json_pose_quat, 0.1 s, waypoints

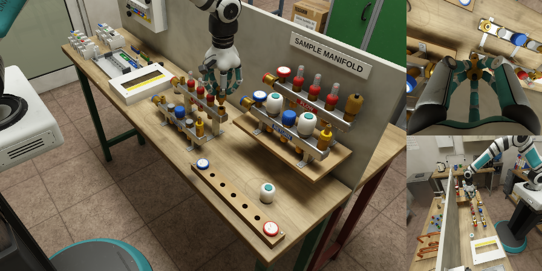R 630 -138 216, -1 0 -100, 59 81 0, 28, tips 0 -21 146, 21 -7 146, 13 18 146, -13 18 146, -20 -7 145. Base. Camera 93 -744 768, 45 59 -68, 78 -62 -2
{"arm": {"position": [0.630, -0.138, 0.216], "rotation": [0.003, -0.310, -0.951, 0.001], "gripper": 0.028, "thumb": [0.000, -0.021, 0.146], "index": [0.021, -0.007, 0.146], "middle": [0.013, 0.018, 0.146], "ring": [-0.013, 0.018, 0.146], "little": [-0.020, -0.007, 0.145]}, "base": [0.000, 0.000, 0.000]}

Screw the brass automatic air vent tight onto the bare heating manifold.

{"arm": {"position": [0.635, -0.135, 0.211], "rotation": [0.002, -0.307, -0.952, 0.000], "gripper": 0.013, "thumb": [0.000, -0.010, 0.141], "index": [0.007, -0.002, 0.138], "middle": [0.003, 0.004, 0.137], "ring": [-0.004, 0.006, 0.137], "little": [-0.005, -0.002, 0.137]}}
